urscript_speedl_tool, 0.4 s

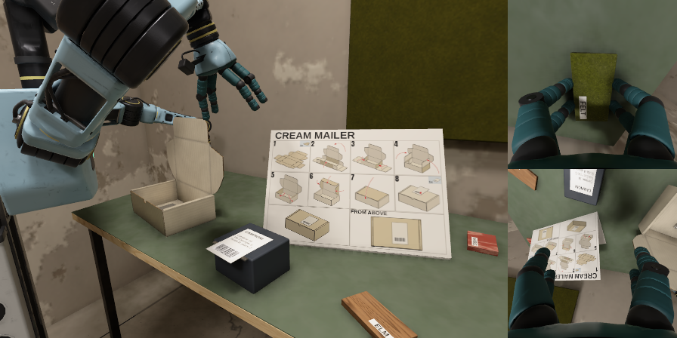R -47 31 649, 31 93 21, -83 16 54, 112, tips 19 -66 131, 19 66 131, -19 66 131, -19 -66 131. L -231 358 1290, 0 100 0, -93 0 37, 51, tips 19 34 131, 19 -33 131, -19 -34 131, -19 33 131. Base. Camera 374, -1 26 97, 100 4 0

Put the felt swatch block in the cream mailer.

speedl(in_tool([0.000, 0.000, 0.000, 0.00, 0.00, 0.00]), a=5) # right
rq_move(0) # right
set_thumb([0.000, 0.000, 0.000]) # right
set_index([0.000, 0.000, 0.000]) # right
set_middle([0.000, 0.000, 0.000]) # right
set_ring([0.000, 0.000, 0.000]) # right
speedl(in_tool([0.010, 0.005, -0.052, 0.00, 0.00, 0.02]), a=5) # left
rq_move(177) # left
set_thumb([0.000, -0.017, -0.006]) # left
set_index([0.000, 0.027, -0.011]) # left
set_middle([0.000, 0.027, -0.010]) # left
set_ring([0.000, -0.027, -0.011]) # left
set_base([0.000, 0.000, 0.000])
